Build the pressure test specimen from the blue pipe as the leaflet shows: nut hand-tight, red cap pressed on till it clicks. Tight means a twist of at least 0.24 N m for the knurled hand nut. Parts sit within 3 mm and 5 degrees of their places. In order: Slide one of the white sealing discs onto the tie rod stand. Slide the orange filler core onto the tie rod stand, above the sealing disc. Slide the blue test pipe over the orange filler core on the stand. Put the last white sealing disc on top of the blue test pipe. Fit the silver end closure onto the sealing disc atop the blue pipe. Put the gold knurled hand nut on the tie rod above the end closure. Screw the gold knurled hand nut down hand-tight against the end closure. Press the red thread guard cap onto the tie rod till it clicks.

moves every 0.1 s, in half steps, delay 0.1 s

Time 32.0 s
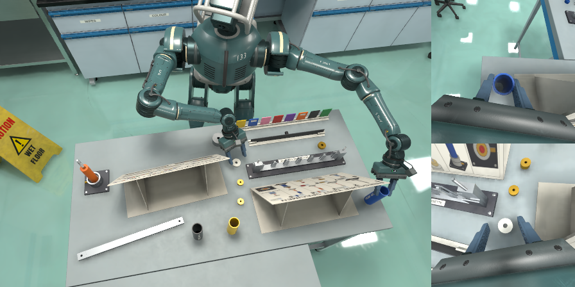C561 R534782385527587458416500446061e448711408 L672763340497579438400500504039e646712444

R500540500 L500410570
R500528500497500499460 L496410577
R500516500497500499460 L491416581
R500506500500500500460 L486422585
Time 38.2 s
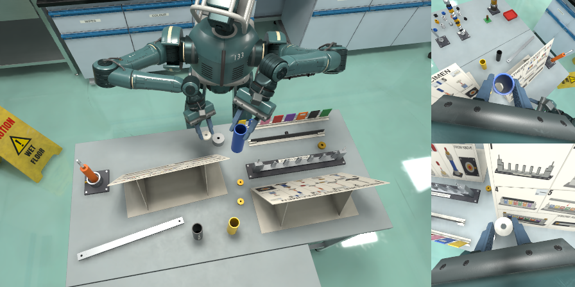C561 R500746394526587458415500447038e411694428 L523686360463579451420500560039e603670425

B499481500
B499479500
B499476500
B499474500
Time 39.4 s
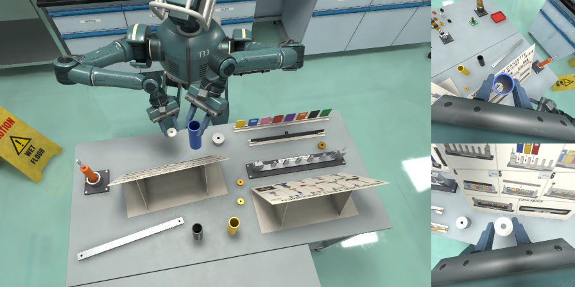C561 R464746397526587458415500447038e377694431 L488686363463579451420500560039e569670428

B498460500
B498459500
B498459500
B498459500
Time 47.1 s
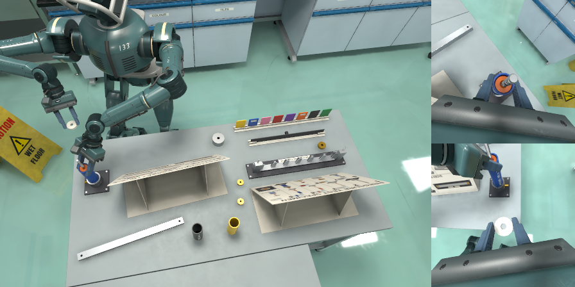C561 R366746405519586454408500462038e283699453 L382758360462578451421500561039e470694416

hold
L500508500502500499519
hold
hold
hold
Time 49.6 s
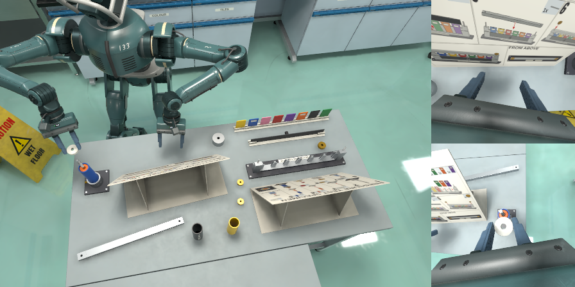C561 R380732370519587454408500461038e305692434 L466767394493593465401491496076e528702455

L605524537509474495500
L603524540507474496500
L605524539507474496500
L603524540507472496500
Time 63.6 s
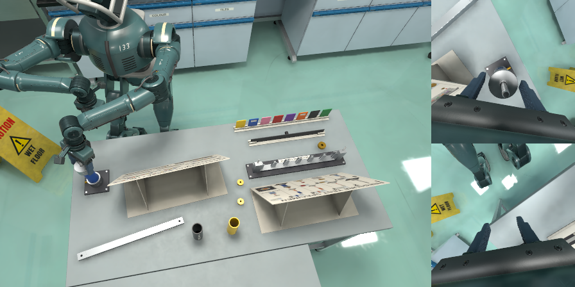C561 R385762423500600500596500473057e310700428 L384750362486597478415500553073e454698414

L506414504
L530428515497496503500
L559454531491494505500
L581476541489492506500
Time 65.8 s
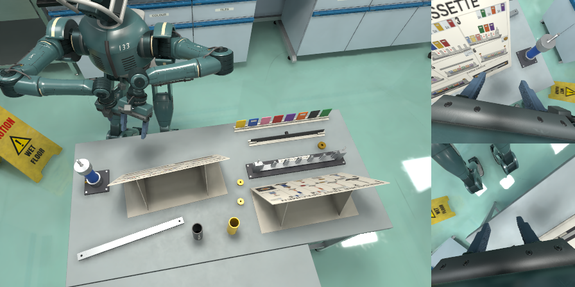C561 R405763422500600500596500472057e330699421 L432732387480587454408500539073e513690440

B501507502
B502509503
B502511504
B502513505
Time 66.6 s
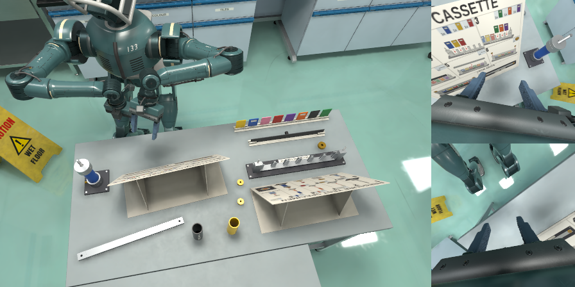C561 R415763420500600500597500474057e340699417 L443731386481587454407500537073e523690440

B504524509
B504526509
B504528510
B505528510
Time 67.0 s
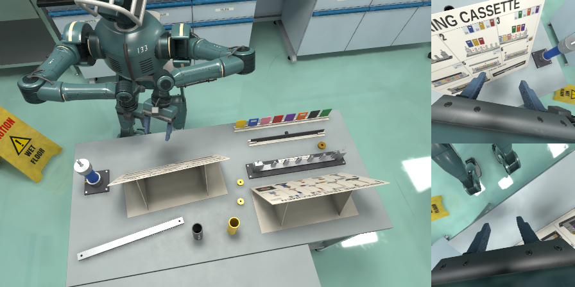C561 R427763418500600500597500476057e352699414 L456731385483587453406500535073e534690441

B505530511
B505532512
B506534512
B506535513
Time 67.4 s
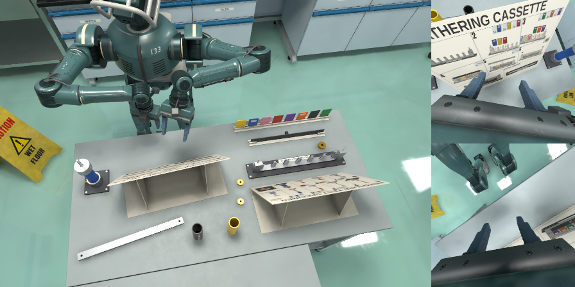C561 R442763416500600500598500479057e368699410 L472732384484587453405500532073e549690443

B506536513
B506537514
B506538513
B507540514
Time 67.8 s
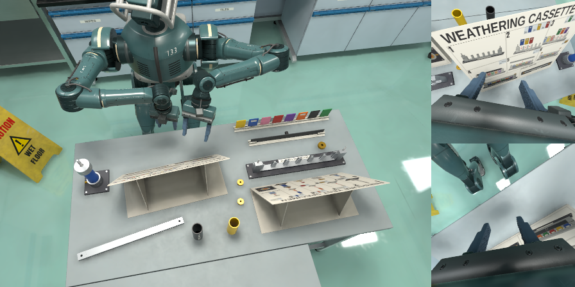C561 R461762415500600500599500483057e386699405 L492731384486587452404500528073e566690445

B507540514
B507541515
B506541515
B507542515
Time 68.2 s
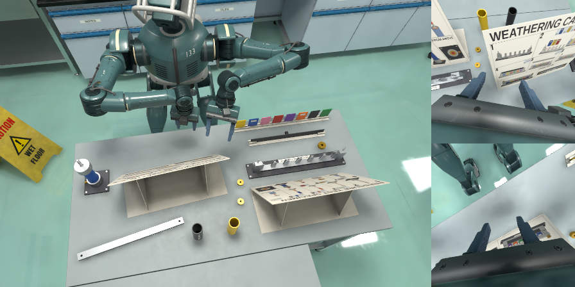C561 R481763414500600500599500487057e407699401 L514732384488587452403500524073e585690449

B507541515
B507541515
B507542515
B507542515
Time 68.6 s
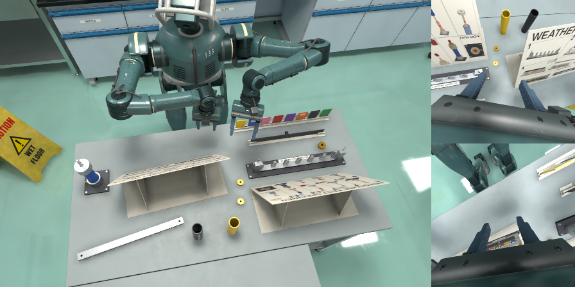C561 R503763414500600500600500492057e429699398 L536732385490587451402500520073e605690453

B507542515
B506541515
B506541515
B507540515
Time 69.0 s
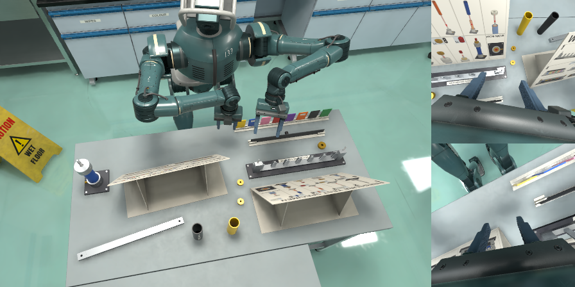C561 R524763415500600500600500496057e452699395 L559732388492587451401500516073e625690459

B507540514
B507539514
B506538513
B506536513
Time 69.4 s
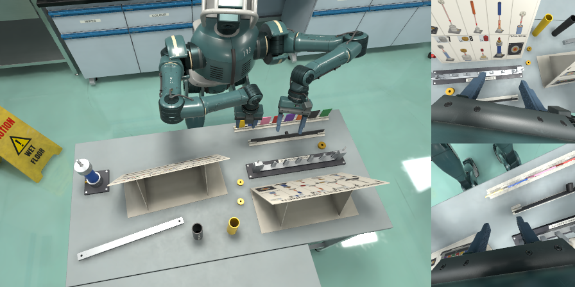C561 R545763417500600500600500500057e473699394 L581732391494587450401500511073e643690465

B506536513
B506535513
B505533512
B505531511
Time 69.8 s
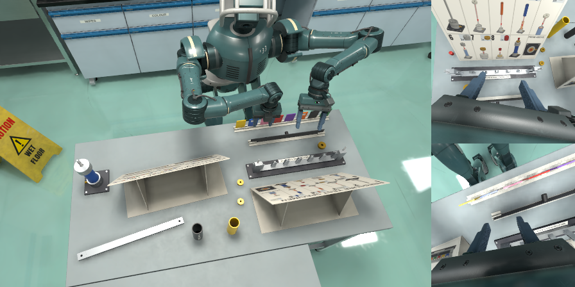C561 R563763419500600500600500504057e492699394 L600732395496587450400500508073e659690471

B505529510
B505528510
B505527510
B504525509
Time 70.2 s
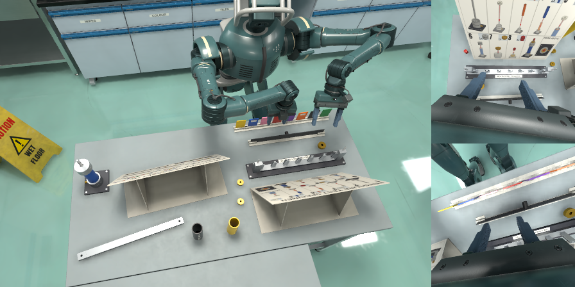C561 R578763421500600500600500507057e508699394 L616732399498587450400500504073e673690476

B504523508
B503521507
B503519507
B503517506
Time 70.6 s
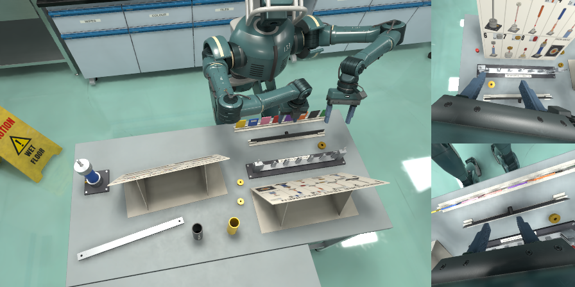C561 R590763424500600500600500510057e520699395 L628732402499587450400500502073e683690481

B503514506
B502512505
B502510504
L500500500 B501508502
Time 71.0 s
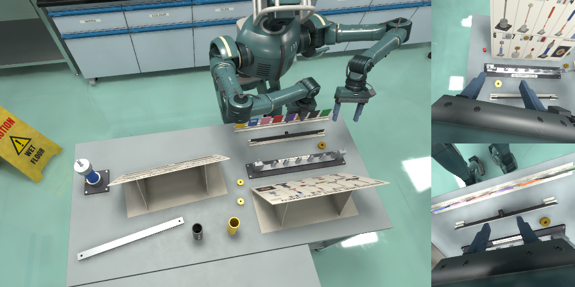C561 R597763425500600500599500511057e529699395 L636732404500587450400500500073e690690484

B501506502
hold
hold
hold
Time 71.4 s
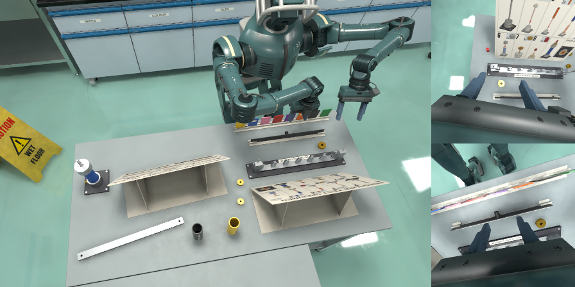C561 R600763426500600500599500512057e532699395 L639732405500587450400500500073e693690485

L502500480500506500467
R504502498 L506500458502514500500
R517508490 L518506437504524498500
R536518481 L529512426502530498500
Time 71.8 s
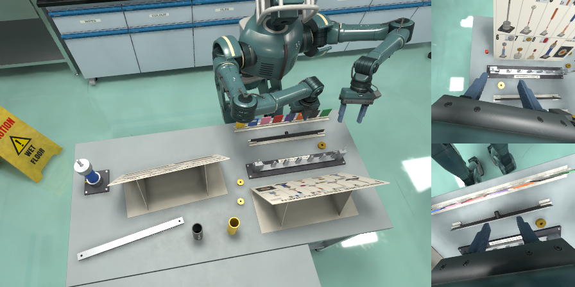C561 R600763426500600500599500512057e532700395 L640732401498587451400500504060e692690483

R557528469 L537534429500534500500
R572534460 L536556437500534500500
R580538455 L533572447500534500500
R583540453 L531578449498536500500
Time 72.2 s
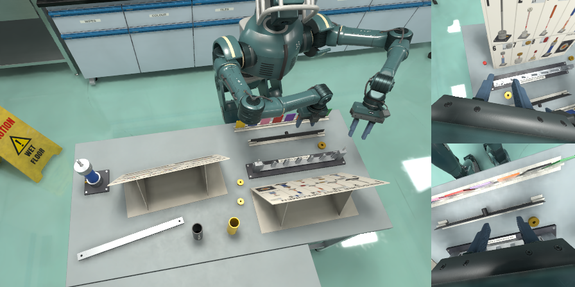C561 R611768420500600500599500512057e540704397 L646738387487588454404500527040e691697476

R580538455 L530582453498534500500e496548474
R574536459 L530586455498534500500e492544473
R557528467 L528586456498534500500
R540518478 L528584456496534500500
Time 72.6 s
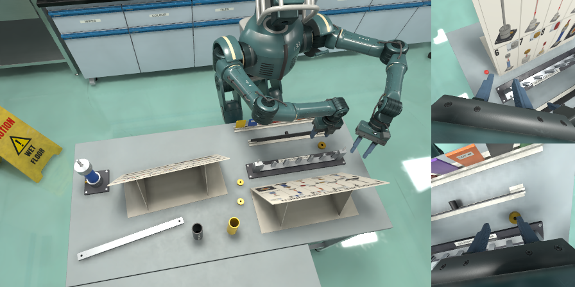C561 R628776411500600500599500512057e554711401 L652756377475588459414499550040e690707470

R521508488500498500500 L524580458496532502500
L523572464498528500500
L518556474498522500500
L512538481498516500500
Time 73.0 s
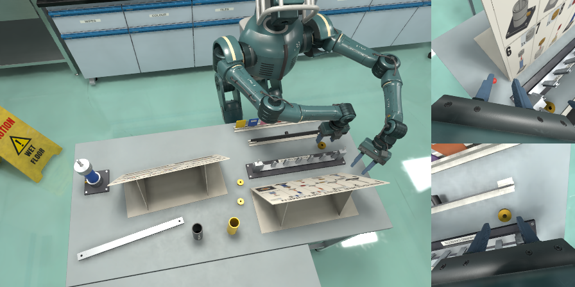C561 R633778408500600500599500513057e559713404 L658773368465587464427499569040e686719462

L507520491
hold
hold
L502500500
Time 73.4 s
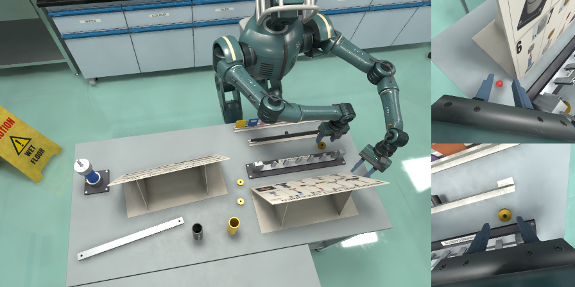C561 R633778408500600500599500513057e558713404 L659778366463587466433500574040e683722459

hold
R502510500 L502510500
R504526500 L506528501
R504542500 L506540501
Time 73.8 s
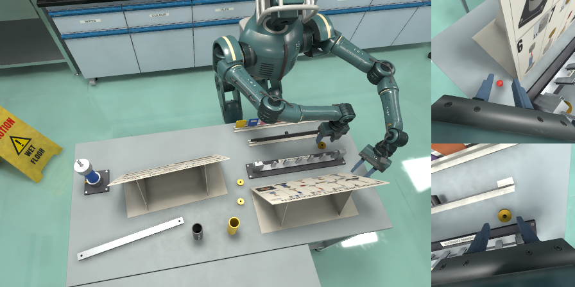C561 R633780408500600500599500513057e559713404 L660779366463587466432500574040e683723459

R506548501 L506542501
R504544500 L504538500
R502536500 L502534500
R502522500 L498524500
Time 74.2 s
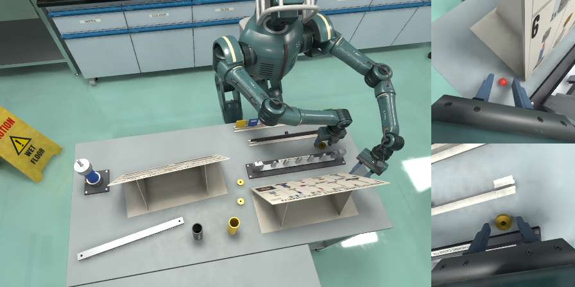C561 R634789408500600500599500513057e560718405 L661788366463587466432500574040e682727459

R500510500 L500510500
L500502500
hold
R500500498498500500460 L500500500500500500460
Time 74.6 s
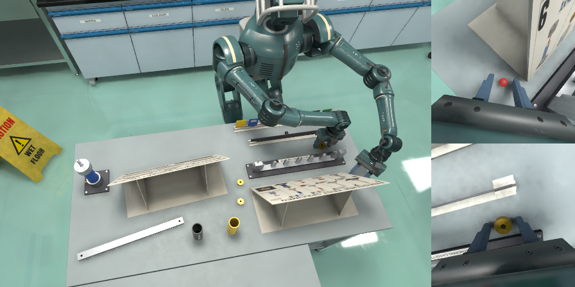C561 R634791408500600500599500513057e560720405 L661790366463587466432500574040e681728458

R500500498498500500460
R500500500500500500460
R500498502500500500460
R500500500500500500462
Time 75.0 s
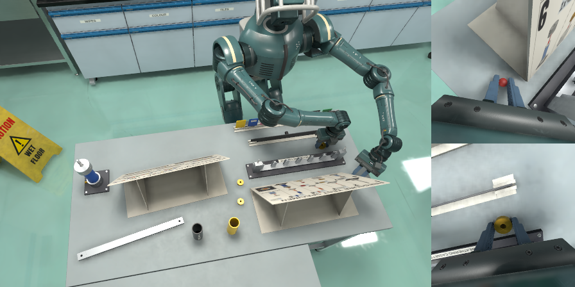C561 R634791408500600500599500513036e560720405 L661790366463587466432500574018e681728458

hold
hold
hold
R498476502 L498478500
R493452507 L496452500
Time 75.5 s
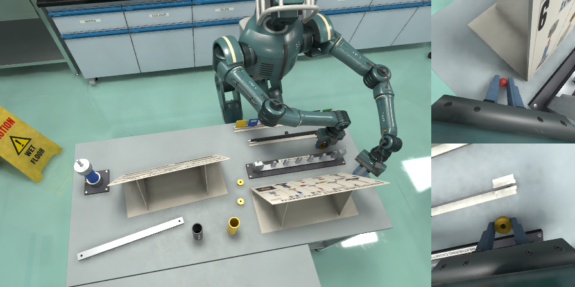C561 R634791408500600500599500513035e560720405 L661790366463587466432500574017e681728458

R480430520500504500500 L492422501500496500500
R466420537500506500500 L488404503500490500500
R455416548500506500500 L484394503502488498500
R449418552500506500500 L480392502502488500500
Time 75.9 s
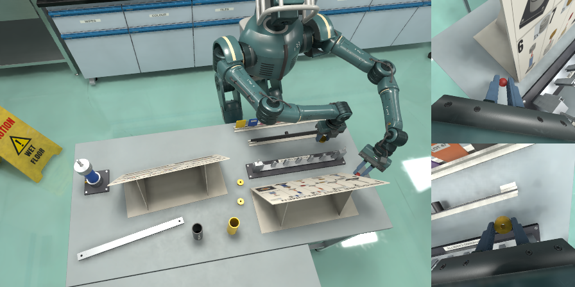C561 R630778412500600499599500511035e556712402 L659775366464587465430500571017e684721460

R447420553502506500500 L478392504500486500500e503440506
R447420555502506500500 L480392504500484500500e499436506
R447420555500506502500 L480392504500486500500
R445420555500508502500e468444503 L478394502502486500500
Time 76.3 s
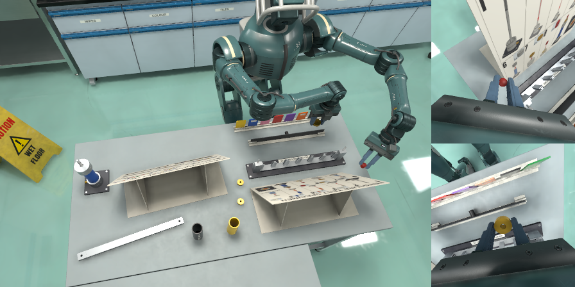C561 R620761423501600500600499507035e548701400 L655753367469587462423500564017e685709462

R445422553502508500500e465446505 L478394504500486500500
R439424551502506500500 L478392504500486500500
R434430546500506500500 L476394504500486500500
R424434541500508502500 L472396503502484500500
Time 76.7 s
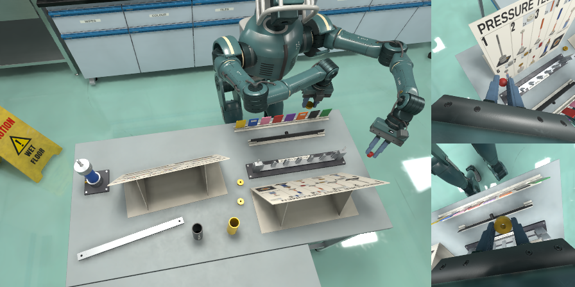C561 R608745434501600500600499502035e540690400 L651730367473587459417500555017e682697462

R413448528502508502500 L465400505500484500500
R403462511502508500500 L455404508500484500500
R403480481500508500500 L435424510500482500500
R408494453500508502500e393514488 L414446514500482500500
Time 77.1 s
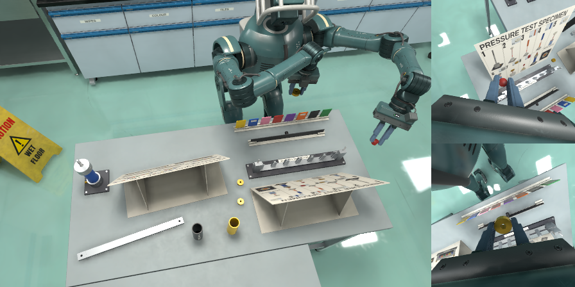C561 R590733440501600500600499496035e526684400 L644709368478587456411500545017e675686460

R427500425502508502500e396526491 L400474517500484500500
R446500409502508502500e410534494 L396494517500486500500
R461500398500508500500e428534499 L398502517500486500500
R470500393500506500500e444532501 L406502516500488502500
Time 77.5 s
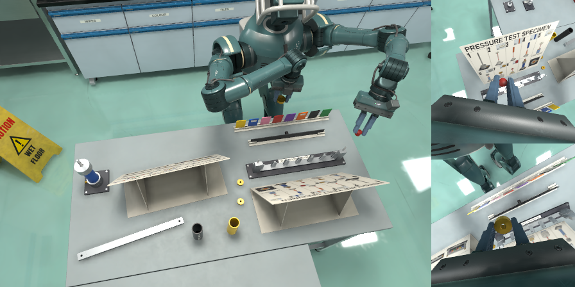C561 R574732426500600500600500490035e505689398 L624701372484587454406500534017e668678459

R479498398500506500500e462524501 L426500513498490502500
R487498404500506502500e476518500 L449500509
R491500423 L475500506500496500500
R493500445498504500500 L492500501
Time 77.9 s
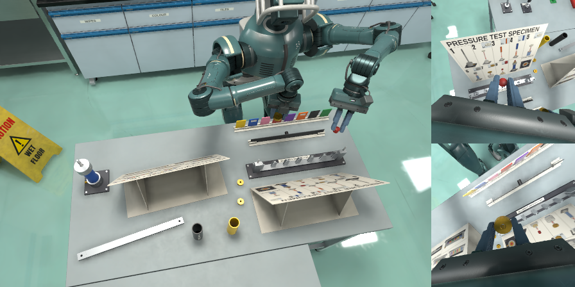C561 R569732405500600501599500486035e496694398 L608702374487587452404500527017e661674457

R497500472
hold
hold
hold
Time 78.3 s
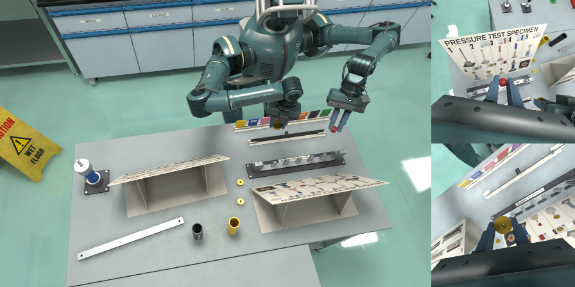C561 R568733398500600500599500484035e495696398 L607702374487587452403500526017e660674457

hold
hold
R502498502
hold
hold
R500500500
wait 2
B500499500
B500497499
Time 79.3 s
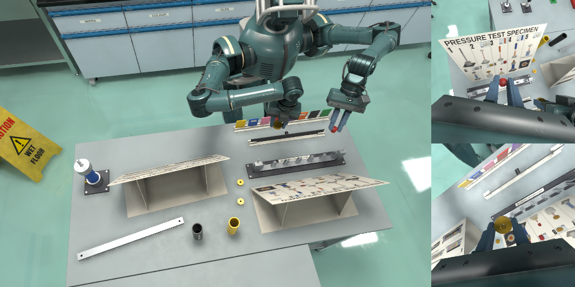C561 R568732398500600500599500484035e495696398 L607702374487587452403500526017e660674457

B499494497
B499491496
B499488495
B499486495
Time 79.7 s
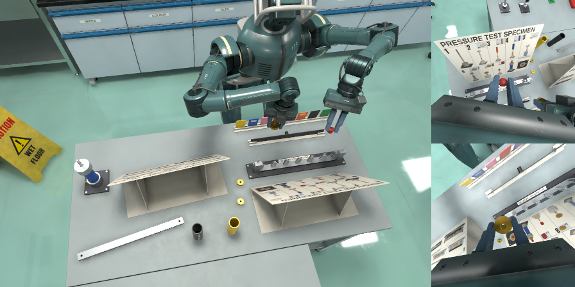C561 R565732397500600500599500483035e492696398 L603701373487587452404500527017e658674456

B498484493
B498482492
B498479491
B498477491
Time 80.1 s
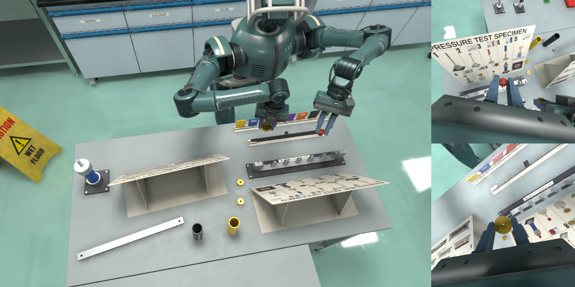C561 R556732396500600500598500481035e484696398 L594701371486587452404500529017e651674452

B497474490
B497473489
B497471488
B497469487
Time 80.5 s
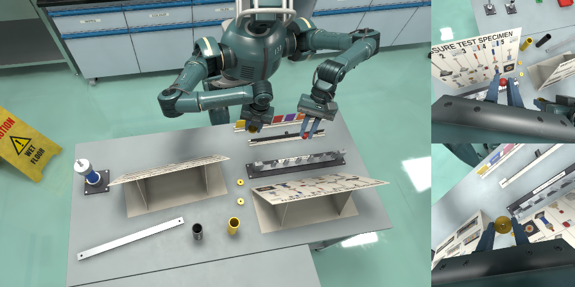C561 R542732393500600500598500478035e471696398 L579701367484587453405500532017e639674447

B496467486
B496465485
B496464485
B496463485
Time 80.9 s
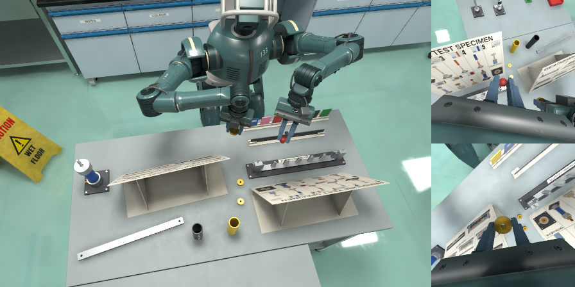C561 R524732391500600500597500474035e453696398 L560701364483587453407500536017e623674441

B496463485
B495461484
B495460483
B495459483
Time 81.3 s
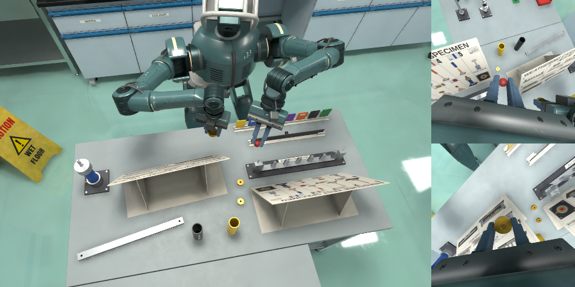C561 R503733389500600500595500470035e433696400 L538702360480587454408500540017e605674435

B496459483
B496459483
B495458482
B495458483
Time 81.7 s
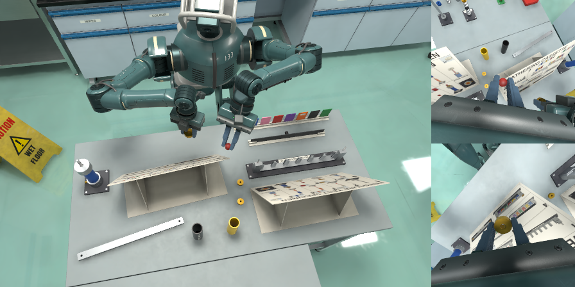C561 R481733388500600500594500465035e412696402 L514702358478587455410500544017e585674429

B495458483
B496460483
B496460483
B496460483
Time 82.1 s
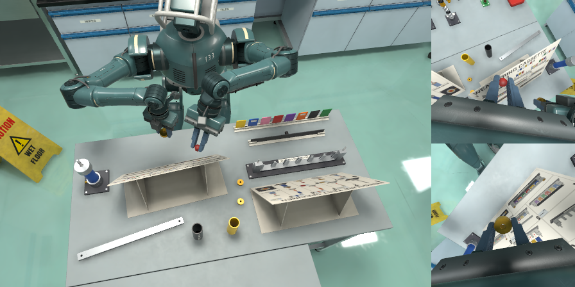C561 R458732389500600500592500460035e390696406 L490702356476587456413500549017e564674424

B495461484
B495462484
B496462485
B496463485
